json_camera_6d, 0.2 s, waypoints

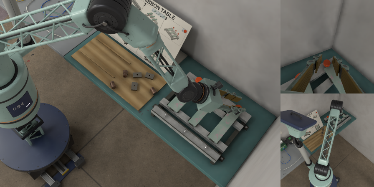R 450 50 1446, 81 21 55, 13 85 -51, 49. Base. Camera 1349, 5 -51 -86
{"arm": {"position": [0.450, 0.050, 1.446], "rotation": [0.570, -0.485, -0.663, 0.129, 0.850, -0.511], "gripper": 0.049}, "base": [0.000, 0.000, 0.000]}

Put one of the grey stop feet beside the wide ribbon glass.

{"arm": {"position": [0.427, 0.030, 1.436], "rotation": [0.554, -0.616, -0.559, 0.288, 0.773, -0.566], "gripper": 0.052}, "base": [0.000, 0.000, 0.000]}
